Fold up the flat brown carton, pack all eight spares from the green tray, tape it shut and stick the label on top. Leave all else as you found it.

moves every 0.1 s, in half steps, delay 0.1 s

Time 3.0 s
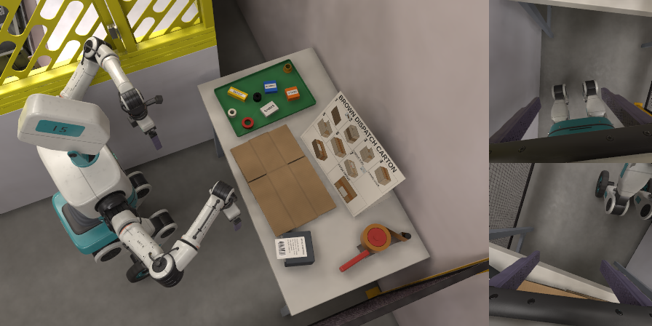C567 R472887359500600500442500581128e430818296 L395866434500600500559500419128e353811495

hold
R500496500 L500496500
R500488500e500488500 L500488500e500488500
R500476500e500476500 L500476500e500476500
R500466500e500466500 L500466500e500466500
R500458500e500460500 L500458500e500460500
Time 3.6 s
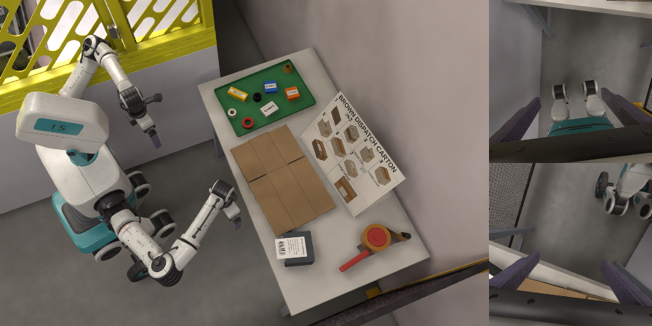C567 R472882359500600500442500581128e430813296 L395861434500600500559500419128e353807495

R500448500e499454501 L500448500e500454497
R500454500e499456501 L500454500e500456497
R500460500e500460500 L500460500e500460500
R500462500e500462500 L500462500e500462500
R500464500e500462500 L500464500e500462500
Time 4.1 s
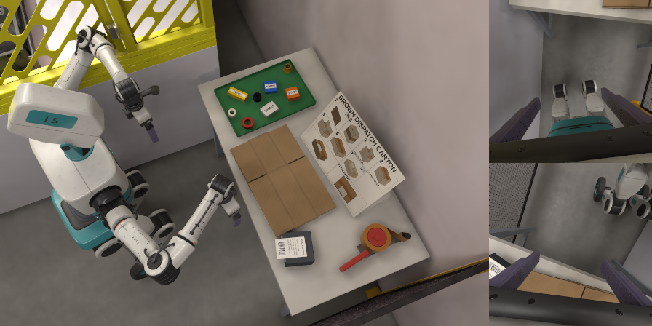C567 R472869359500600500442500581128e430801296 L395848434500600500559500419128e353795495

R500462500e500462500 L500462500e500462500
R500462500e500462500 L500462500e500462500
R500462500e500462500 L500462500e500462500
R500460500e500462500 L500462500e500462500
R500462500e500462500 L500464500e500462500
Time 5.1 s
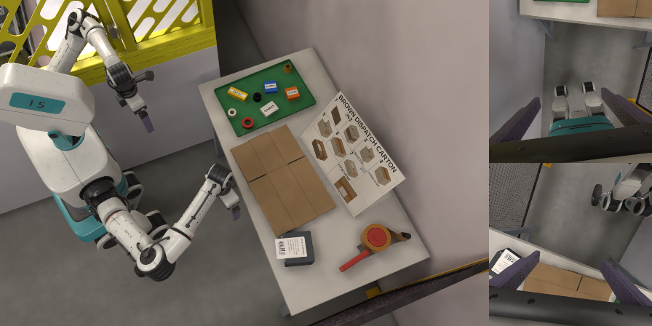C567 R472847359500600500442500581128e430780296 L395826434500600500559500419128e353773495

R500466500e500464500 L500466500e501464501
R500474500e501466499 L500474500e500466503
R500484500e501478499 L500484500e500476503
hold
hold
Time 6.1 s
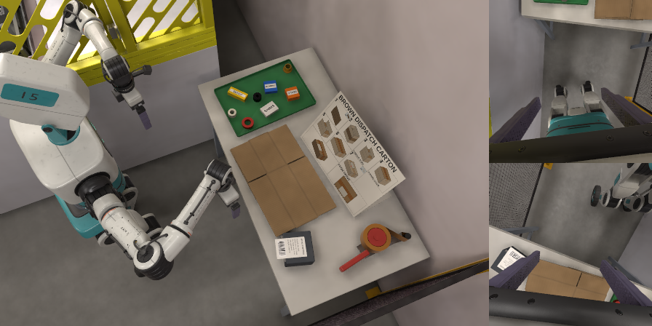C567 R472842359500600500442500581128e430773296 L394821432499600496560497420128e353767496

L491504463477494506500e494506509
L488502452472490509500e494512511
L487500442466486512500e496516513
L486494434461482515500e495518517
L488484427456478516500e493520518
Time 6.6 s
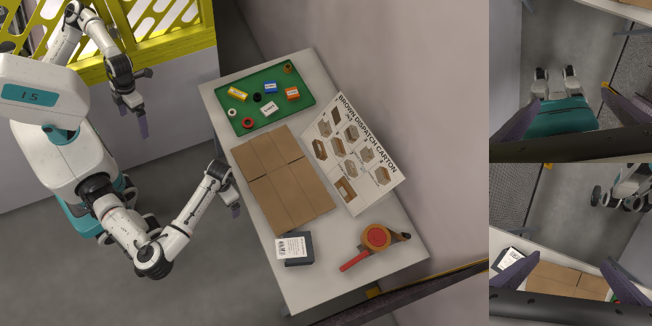C567 R472841359500600500442500581128e430773296 L391821418492594467569482430128e352770499

L492472422451476519500e492524520
L499458421445472522500e490526521
L508444424444466526500e490532524
L519430432441460532500e488532524
L532418442437456536500e483532526
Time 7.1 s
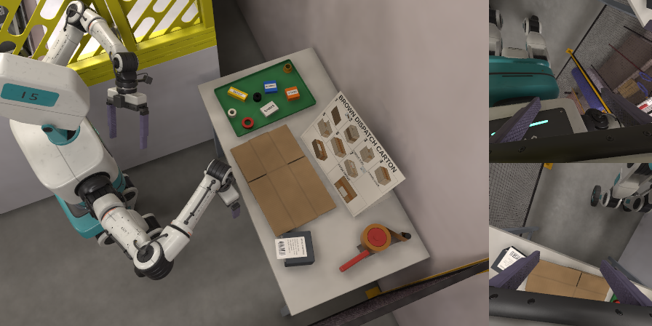C567 R472842359500600500442500581128e430773296 L392808397491563423591474468128e349777504

L552410458435452540500e482536527
L569406492434446545500e479540527
L493498516499500499500 B500500500
hold
hold
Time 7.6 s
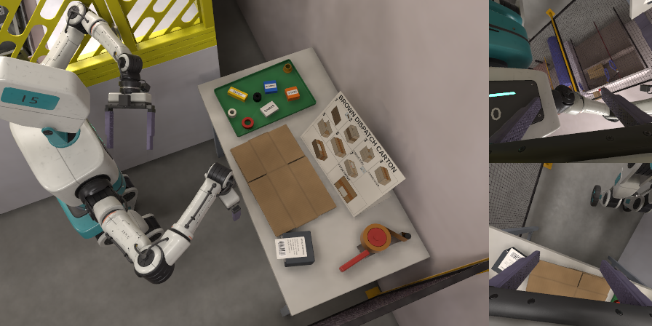C567 R472842357500600501442499581128e430773296 L397799388497544410598483488128e349780506

L502498518
hold
L497500514
hold
R503500508499498499500
R509504506496498496500 L500498517
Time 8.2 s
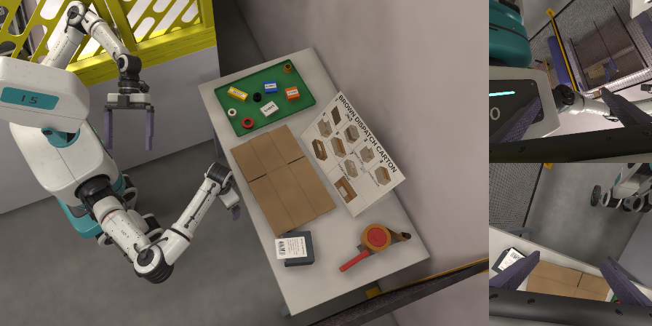C567 R472842357500600501441500581128e430773296 L397799388497544410598482488128e349780506

R513506501496496493500
R520508497494492492500
R527512493494490489500
R532516490491490486500
R537518488491488483500
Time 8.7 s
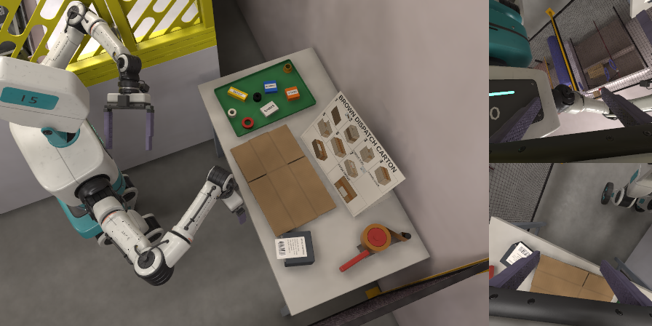C567 R479846353509599497436509576128e430775294 L397799388497544410598482488128e349780506

R541518484490484482500
R545518482488482480500
R548520482484480479500
R551518482484476476500
R552516481483472475500
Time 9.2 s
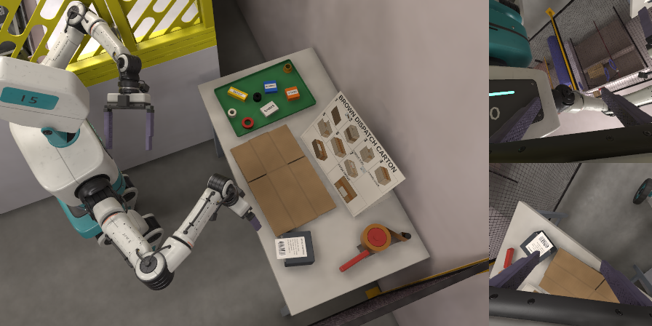C567 R492852345530595490427529561128e430780291 L397799388497544410598482488128e349780506

R554514485480470475500
R555512489477468475500
R555510495476464473500e498530487
R552506504474460472500e500536489
R550502512473458471500e498534490
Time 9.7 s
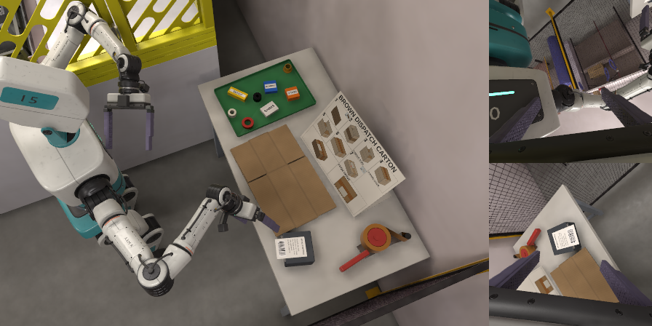C567 R507856340556582487422557526128e429788288 L397799388497544410598482488128e349780506

R547500521470456471500e500534492
R543496533470454471500e500536492
R540490553471448466500e499534493
R539484583474440464500e499532493
R531482611478430462500e499532496
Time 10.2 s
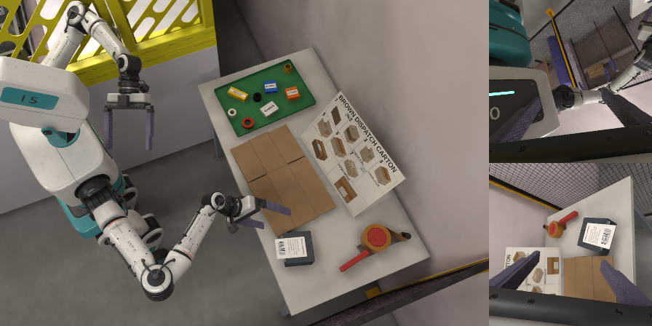C567 R519855350581558502444579474128e429797286 L397799388497544410598482488128e349780506

R518478627480424461500e497528494
R510462630483426458500e499528496 L500500517499500501500
R509446623485430455500e501530499
R504440616485434455500e503534503
R491448612481436454500e510536507
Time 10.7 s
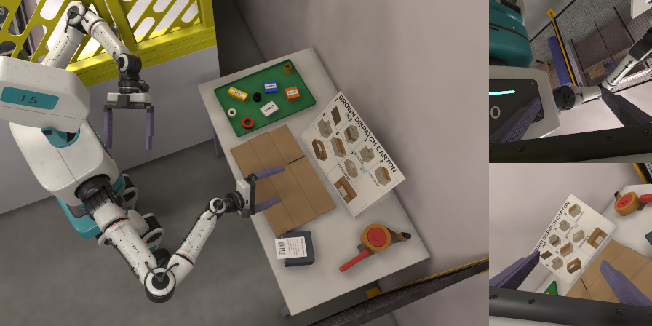C567 R522844382580528553509581443128e429807285 L396799388497545411598483488128e349780506

R474462609477436452500e514536514
R457480607474434452500e516532515
R442502597467434454500e517532520
R435524587463436455500e522526524
R432542573458438457500e524518527
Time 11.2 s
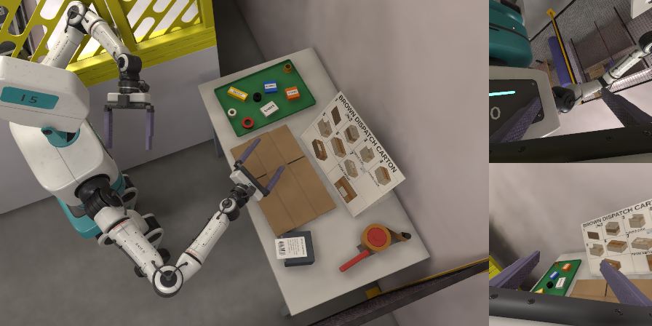C567 R509842407545520587574546452128e434815290 L396799388497545411598483488128e349780506

R431552559457440458500e526518531
R435572540454442461500e524514529
R444578523453444465500e526506531
R456580505452446467500e526500531
R467580488449450470500e526498534
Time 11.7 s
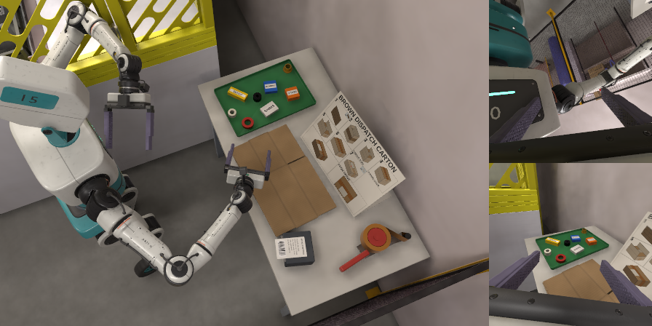C567 R493861414506548587600499493128e441818299 L396799388497545411598483488128e349780506

R480574472449454472500e523494531
R491568461449458475500e523488531
R504558450449462478500e522490532
R512546442450466479500e522490532
R516534438452472484500e519482527
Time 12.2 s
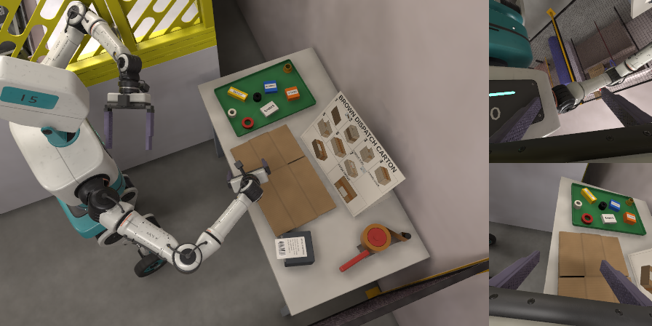C567 R492878400493583555591483537128e447816307 L396799388497545411598483488128e349780506

R522522438455476486500e516478524
R525512437457478486500
R525504440460482489500
R525496446465486491500
R522490454469490492500
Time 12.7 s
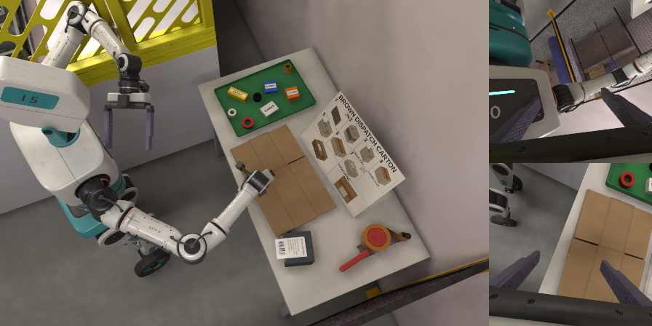C567 R499881381496598520580491559128e450811313 L396799388497545411598483488128e349780506

R518488462473492493500
R514488469479494496500e507484513
R511488477483496497500
R507490487489498497500
R503496497493498499500
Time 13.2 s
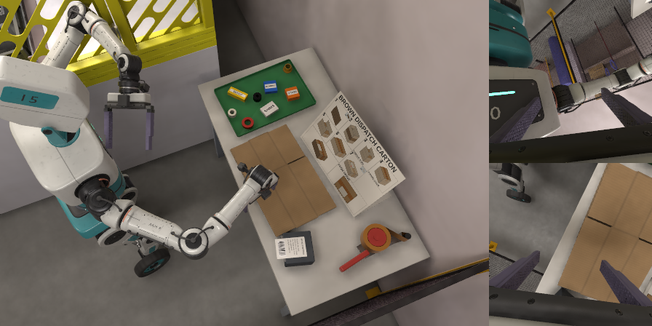C567 R502879371499600503577499564128e452808316 L396799388496545411598483488128e349780506

R501498504
hold
hold
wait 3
R499498513
R499498516
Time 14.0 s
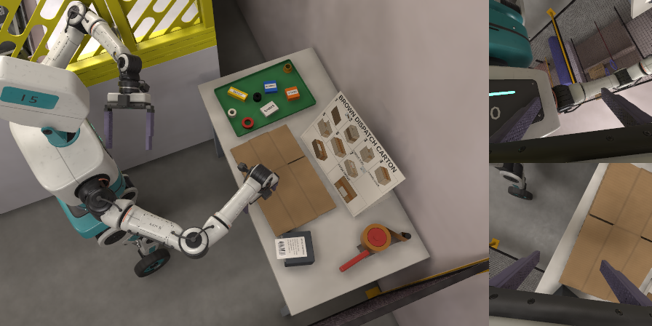C567 R503878371499600501576500565128e452808316 L397799388496544411598483488128e349780506

R499498513
hold
hold
B500500497
B500500486
B499500470
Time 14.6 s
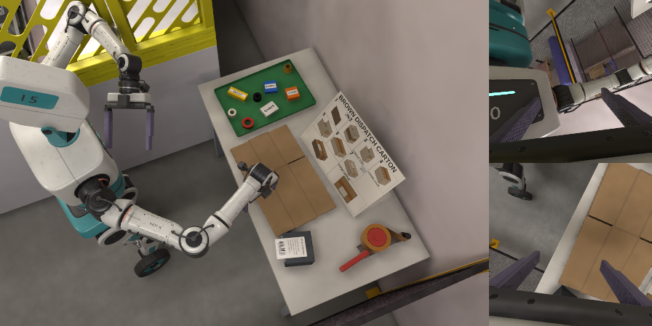C567 R502878371500600501577499564128e451808316 L396799388496544411598483487128e350779506

L502500510
L502500510
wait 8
L502500510
hold
hold
hold
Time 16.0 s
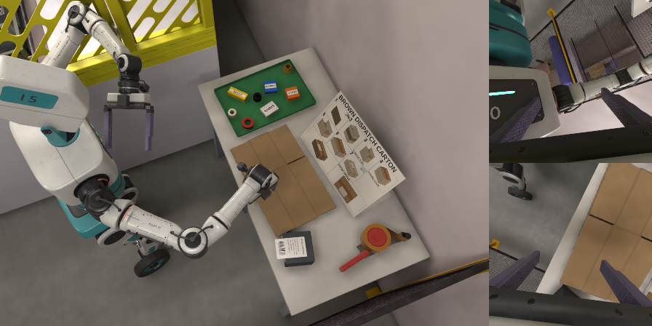C567 R502878371500600501577499564128e452808316 L396799388496544410598483487128e350779506

hold
L502500510
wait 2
B500500502
R502500510 L502502510 B500500503
R500500511 B500500503
hold
R500498503
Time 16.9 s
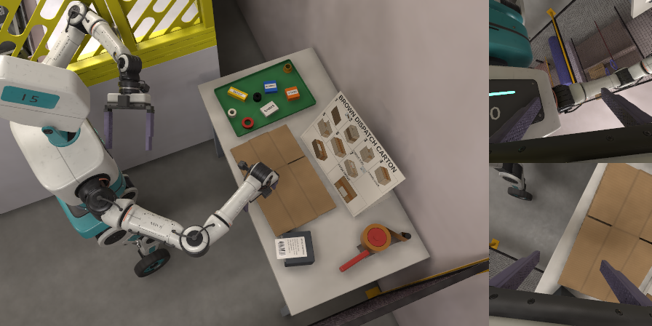C567 R503878373499600501576500565128e452808317 L396799388496544411598483487128e349779506

R499498499 L497498511
R497498497
hold
hold
L497500509
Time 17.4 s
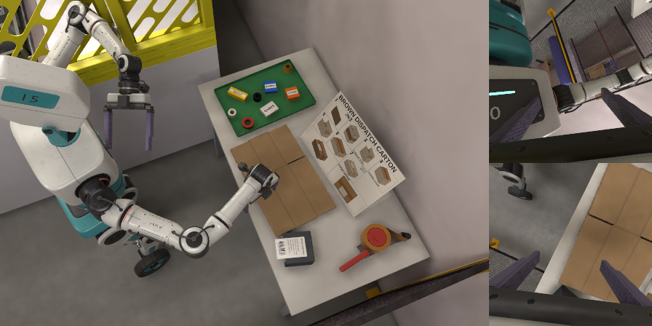C567 R503879371499600501576500565128e452808316 L396799388496544410598483487128e349779505

hold
hold
L497500509
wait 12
L500496506
L507486501494496503500
L520466491485490507500
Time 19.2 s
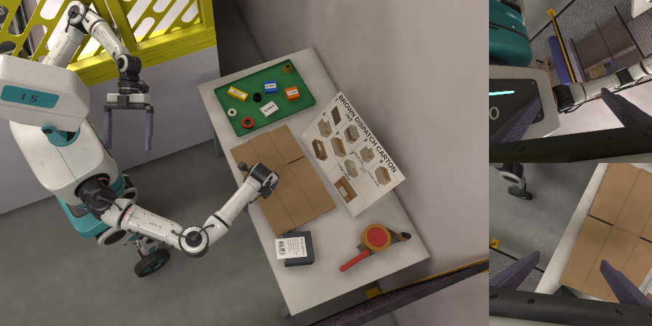C567 R502878372500600501576500565128e452808316 L396798388497543410598483489128e350779505

L537446483476482513500e506496494
L553424477469476520500e506490491
L569404475462470524500e511492489
L589390481455464529500e514494489
L609382494451460536500e517494486
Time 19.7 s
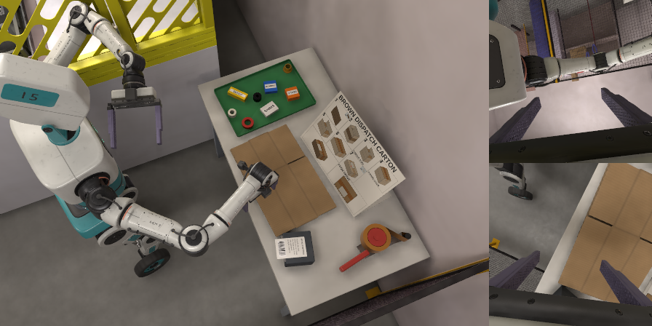C567 R503878372500600501576500565128e452808316 L413775382514514402599504515128e353777502

L625382513445454542500e520496483
L639390532441450549500e518494481
L651406555438448554500e520494480
L655430573440448559500
L651460589441448563500
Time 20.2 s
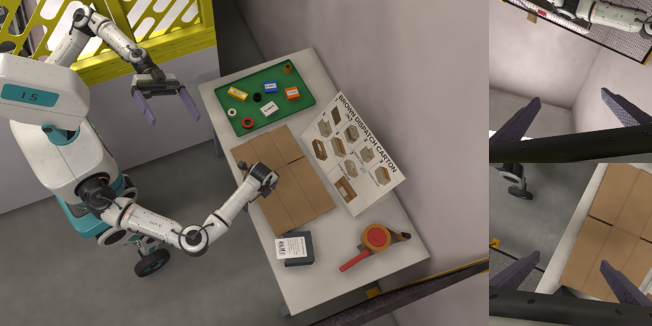C567 R503878372500600501576500565128e452808316 L452748393559483421568563537128e358774496

L640492597441448566500e522498477
L621526596443448567500e525502477
L599556591449452570500e524500476
L575572581453456568500e522500474
L547586566458462566500e518496476
